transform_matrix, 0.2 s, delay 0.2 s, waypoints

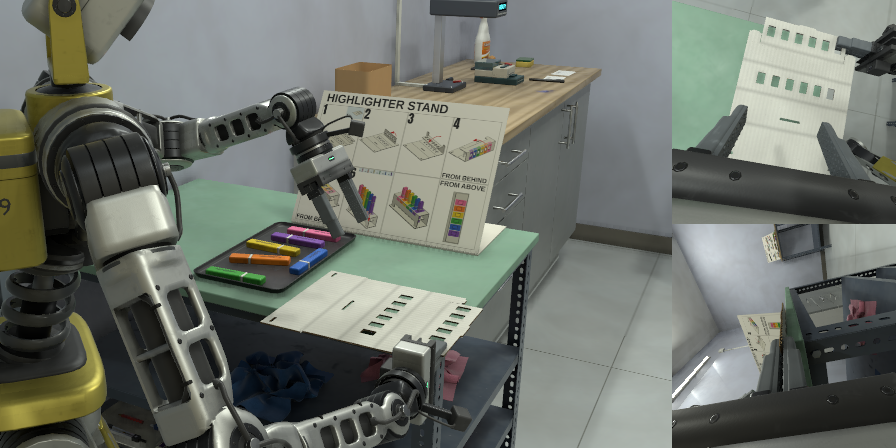R 515 -123 852, 79 62 0, 0 0 -100, 2. L 472 102 990, 31 -39 -87, -79 -62 0, 80. Base. Camera -81 -1064 1434, 39 86 -33, 91 -41 1
right matrix: 0.619 0.001 0.786 0.515 -0.786 0.003 0.619 -0.123 -0.002 -1.000 0.003 0.852; gripper: 0.002
left matrix: 0.533 -0.787 0.310 0.472 -0.682 -0.616 -0.394 0.102 0.501 -0.001 -0.866 0.990; gripper: 0.080
base: 0.000 0.000 0.000

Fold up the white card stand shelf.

right matrix: 0.549 0.287 0.785 0.511 -0.697 -0.361 0.619 -0.121 0.461 -0.887 0.002 0.872; gripper: 0.000
left matrix: 0.533 -0.786 0.311 0.472 -0.681 -0.618 -0.394 0.101 0.502 -0.002 -0.865 0.990
